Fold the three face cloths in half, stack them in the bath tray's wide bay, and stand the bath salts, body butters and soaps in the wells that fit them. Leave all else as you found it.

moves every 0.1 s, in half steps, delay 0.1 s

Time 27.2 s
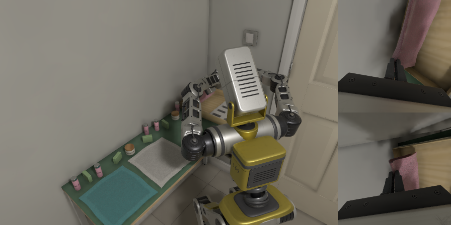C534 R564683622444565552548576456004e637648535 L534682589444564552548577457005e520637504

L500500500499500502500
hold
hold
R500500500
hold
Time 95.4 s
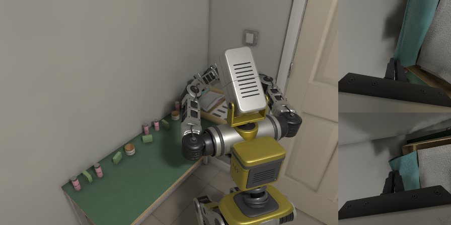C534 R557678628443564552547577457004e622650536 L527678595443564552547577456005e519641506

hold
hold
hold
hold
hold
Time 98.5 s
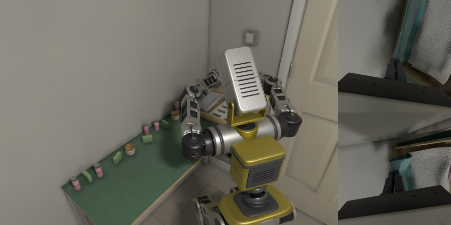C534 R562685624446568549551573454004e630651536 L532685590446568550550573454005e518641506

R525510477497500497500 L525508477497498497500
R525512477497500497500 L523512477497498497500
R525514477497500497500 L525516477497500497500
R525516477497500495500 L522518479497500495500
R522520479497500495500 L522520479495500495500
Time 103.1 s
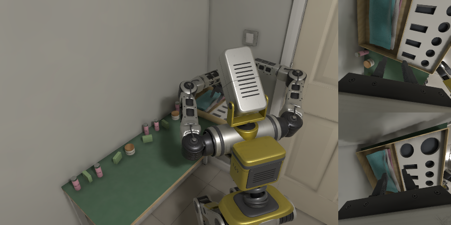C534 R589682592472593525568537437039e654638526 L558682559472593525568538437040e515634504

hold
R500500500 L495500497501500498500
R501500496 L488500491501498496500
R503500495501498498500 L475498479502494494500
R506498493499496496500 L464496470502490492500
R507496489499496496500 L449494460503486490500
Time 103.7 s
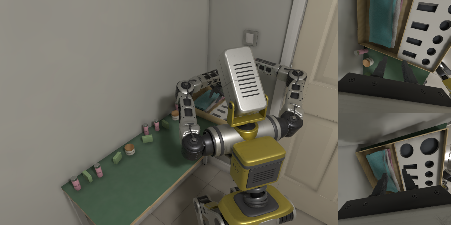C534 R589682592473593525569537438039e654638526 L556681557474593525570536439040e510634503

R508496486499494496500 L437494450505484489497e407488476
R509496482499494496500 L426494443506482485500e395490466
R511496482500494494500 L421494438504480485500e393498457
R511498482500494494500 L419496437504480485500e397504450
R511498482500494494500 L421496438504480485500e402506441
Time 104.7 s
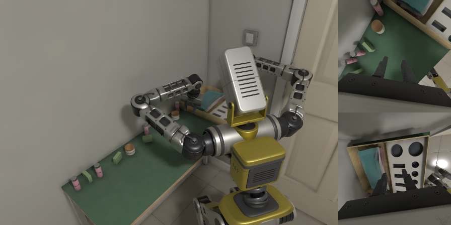C534 R595680583479595522579529446039e659637523 L517679526490595529594519470037e459636477

R510496484500494494500 L419498439504480485497
R510496484500494494500 L419498439504480485500
R511496482500494494500e509490490 L419500439504480485500
R511496482500494494500 L416500441504478486500
R511494482499492496500 L417500439503478488500
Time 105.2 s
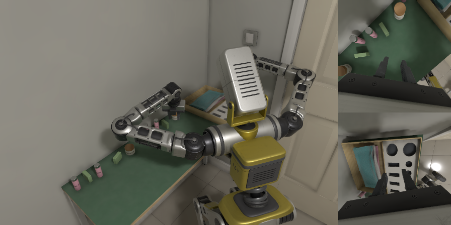C534 R598679578484596521583525451039e661635521 L495678510499594533599505489034e442646446

R513496483499492496500 L417500439502478494500
R513496483500494494500 L417500437500480500500
R510496484500494494500 L418500435499480502500
R511496482500494494500 L418500435500480500500
R511496482500494494500 L418502433500480500500e528542416
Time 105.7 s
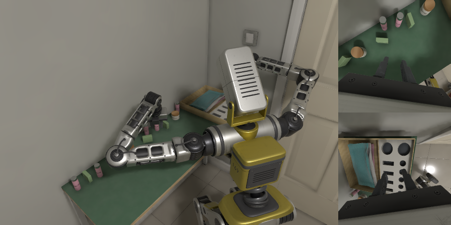C534 R601677574487597519588520456039e664634519 L472678493497594534600500508034e442657416

R511496482500494494500 L418504433498482501500e529542429
R510496484499494496500 L418504433498482501500e531540438
R510496484499494496500 L418502433500482500500e537526439
R511496482500492494500 L418502433500482500500e540508434
R511496482500492494500 L418504433499482502500e544488433
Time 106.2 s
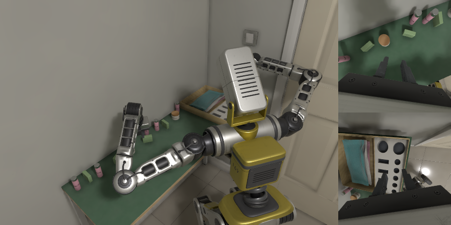C534 R604676569491598518591516461039e666634517 L450679474492594533597499525034e451668396

R513498483500494494500 L420506435498480501500e540480442
R512496485500494494500 L418504435500480500500e534486457
R511496482498494493500 L416504434500480500500
R509494482499494496500 L415504436499480502497
R511496482499494496500 L417508439499478502500
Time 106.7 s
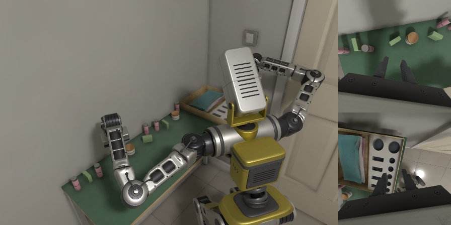C534 R607675564496598518594510467039e668634515 L428680456487594531591499542034e461665382

R512496485500494494500 L414510440499476502500
R510496484500494494500 L412512448500472500500e500498500
R510496484500494494500 L416516457500470500500e489498512
R510496486499494496500 L429516473499472502500
R509498488499494496500 L442518491499474502500
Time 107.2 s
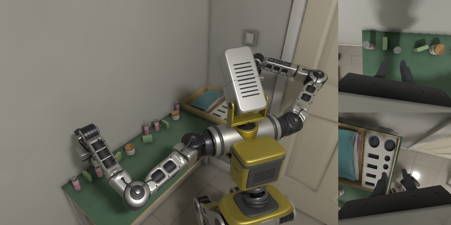C534 R610674560500599517596505473039e670633513 L405683441480594527578499562031e462664381

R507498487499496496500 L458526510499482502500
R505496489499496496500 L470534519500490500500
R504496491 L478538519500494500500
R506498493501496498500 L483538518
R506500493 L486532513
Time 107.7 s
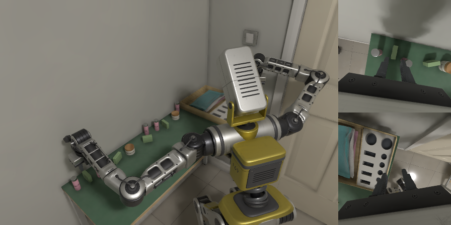C534 R612673556502599517597501477039e672634512 L393692443475594524568500573031e458663385

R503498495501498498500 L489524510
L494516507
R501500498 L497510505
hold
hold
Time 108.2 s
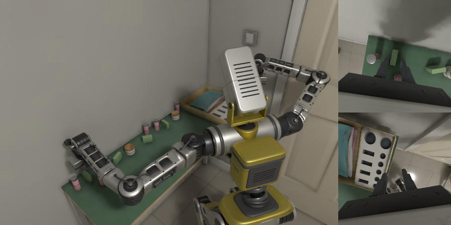C534 R612673556503598517598500479039e672634511 L391697445475594524568500573031e457663386

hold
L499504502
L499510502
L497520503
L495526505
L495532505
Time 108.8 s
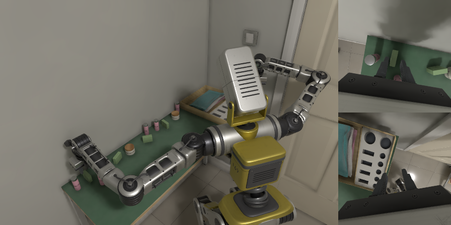C534 R612673555503598517598500478039e672634511 L391699446475594524568500573031e457663386

L497534505
L497532503e499512502
L498528501e499512502
L498522501
L498516499
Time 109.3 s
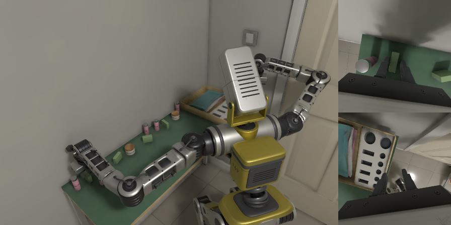C534 R612673555503598517598500478039e672634511 L390707447475594524568500573031e457665386

L499510502
L500506500
L500504500
hold
L500500500
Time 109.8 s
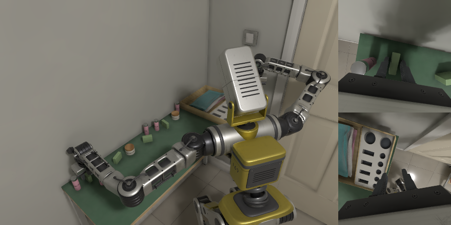C534 R612673555503598517598500478039e672634511 L390710447475594524568500573031e457665386

L500498500500498500494
hold
L500500500498500499494
hold
L500500500500500500494
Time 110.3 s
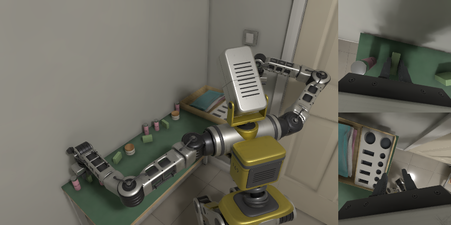C534 R612673555503598517598500478039e672634511 L390710447475594523568500573020e457665387

L500500500
L500500500500500500494
hold
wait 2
L500492500
L500482500
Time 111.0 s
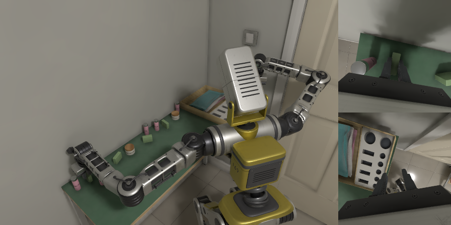C534 R612673555503598517598500478039e672634511 L390710447475594523568500573017e457665387

L502466499
L507452496
L515434490500502500500
L525424482500504500500
L547426477500506500500
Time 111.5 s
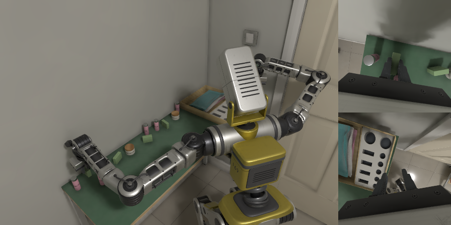C534 R612673555503598517598500478039e672634511 L392697445475594523569500573017e457664386

L566438476500506500500e526508472
L584458489500508500500
L597478509500508500500
L603488527501508498500
L600492537501508498500e516508486
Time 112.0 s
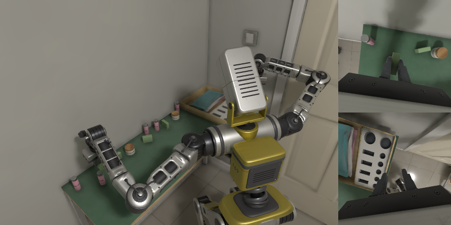C534 R612673555503598517598500478039e672634511 L416685444476594525574501568017e466665378

L597498542501508498500e505510497
L594500550501508498500e495506505
L592500557501506498500e481498516
L589500563501506498500e470492527
L586502566
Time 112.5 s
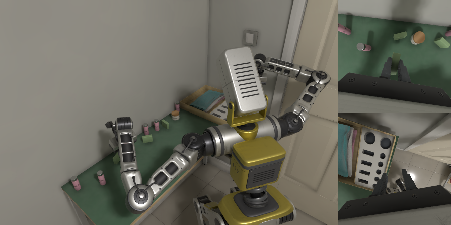C534 R612673555503598517598500478039e672634511 L438684456478594526577501563017e465666378

L584502567
L581504569500504500500
L581502571
L579502570501504498500
L578502572
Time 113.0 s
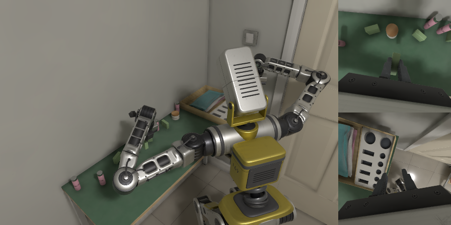C534 R612673555503598517598500478039e672634511 L460685474478594526579501561017e452660394

L576502572501502498500
L579502570502502501500
L581504569502504501500e481484644
L581502569
L581502569
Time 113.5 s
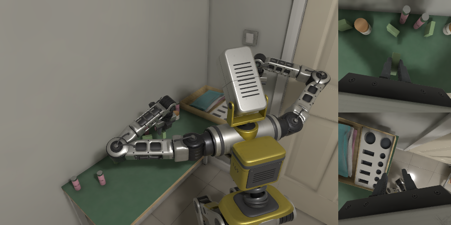C534 R612673555503598517598500478039e672634511 L482685493479594527581501559017e440656430

L582504565
L585502564501498498500e538470624
L585502562501496498500e549446606
L585502562502494501500e559436596
L585504562502494501500e567452592
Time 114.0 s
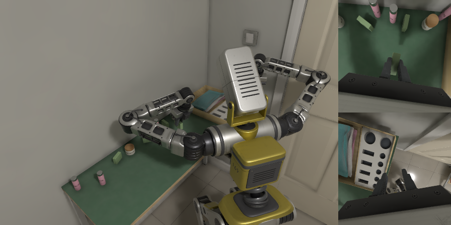C534 R612673555503598517598500478039e672634511 L504686510479594526579501561017e448648466

L586504560501494498500e572474587
L586504560501494498500e576486582
L586504560501494498500
L586506560500494500500
L586506560500496500500
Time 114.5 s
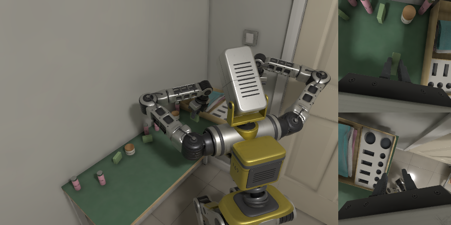C534 R612673555503598517598500478039e672634511 L527687527477594525575501566017e469640489

L586506560502496499500
L582508559502494499500
L577508560501494498500
L572510558501496498500e584502526
L565510552500496500500
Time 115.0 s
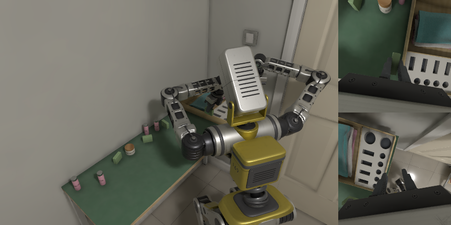C534 R612673555503598517598500478039e672634511 L549690543476594523571501570017e493641503

L554512547502494501500
L545516541
L530524528501496498500
L516532517
L506532510
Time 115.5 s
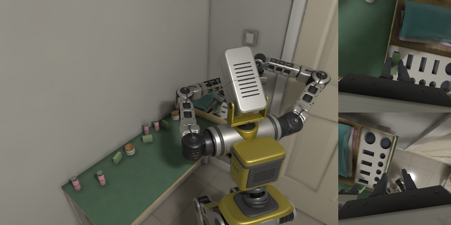C534 R612673555503598517598500478039e672634511 L561695553475594523568501573017e511644506

L498526506
L498518501
L498512501
hold
hold
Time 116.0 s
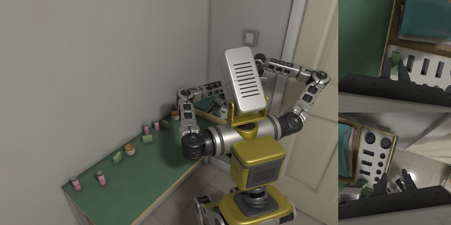C534 R612673555503598517598500478039e672634511 L561700554475594523568500573017e512647507

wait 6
L500502500
L499504502
L499506502
L500508500
L501510498
